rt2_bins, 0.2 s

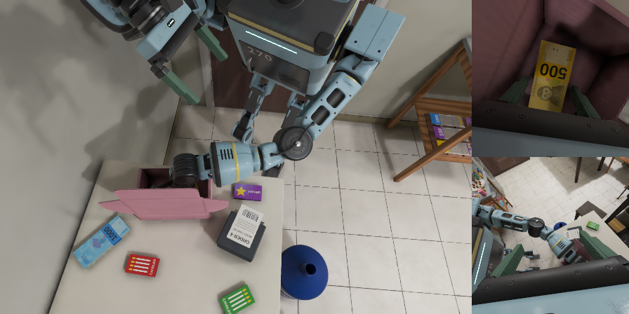R 493 13 527, -8 70 -71, 99 13 1, 110. L 633 -67 28, 22 -22 -95, -68 -74 1, 82. Base. Camera 784 242 921, -39 -21 -90, -52 86 2

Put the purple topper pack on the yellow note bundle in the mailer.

0 128 128 128 128 128 128 0 127 130 155 129 119 124 66 128 128 128
